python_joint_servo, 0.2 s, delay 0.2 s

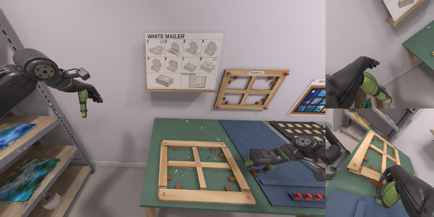R joints 95 78 -116 83 136 -64 -91, 406 -414 58, 0 4 -100, 22 98 4, 9, tips 18 30 107, 18 62 108, 7 45 63, -10 42 56, -22 42 51. L joints 94 64 -62 102 76 -91 35, 502 329 337, 1 0 -100, -100 0 -1, 96, tips 15 12 123, 21 -106 124, 4 -106 125, -13 -107 122, -28 -104 102. Torso joints 400. Base. Camera 111 3 590, 84 4 -54, 5 -100 0
right.servo_j([1.654, 1.363, -2.032, 1.451, 2.381, -1.110, -1.590])
right.gripper.move(0.009)
right.move_thumb(0.018, 0.030, 0.107)
right.move_index(0.018, 0.062, 0.108)
right.move_middle(0.007, 0.045, 0.063)
right.move_ring(-0.010, 0.042, 0.056)
right.move_little(-0.022, 0.042, 0.051)
left.servo_j([1.649, 1.116, -1.083, 1.786, 1.326, -1.581, 0.605])
left.gripper.move(0.096)
left.move_thumb(0.015, 0.012, 0.123)
left.move_index(0.021, -0.106, 0.124)
left.move_middle(0.004, -0.106, 0.125)
left.move_ring(-0.013, -0.107, 0.122)
left.move_little(-0.028, -0.104, 0.102)
torso.move(0.400)
base.move(0.000, 0.000, 0.000)

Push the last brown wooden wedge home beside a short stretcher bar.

right.servo_j([1.673, 1.349, -2.043, 1.721, 2.177, -0.759, -1.070])
right.gripper.move(0.000)
right.move_thumb(0.018, 0.037, 0.103)
right.move_index(0.020, 0.054, 0.105)
right.move_middle(0.007, 0.045, 0.062)
right.move_ring(-0.010, 0.042, 0.057)
right.move_little(-0.021, 0.042, 0.051)
left.servo_j([1.650, 1.116, -1.083, 1.785, 1.327, -1.581, 0.604])
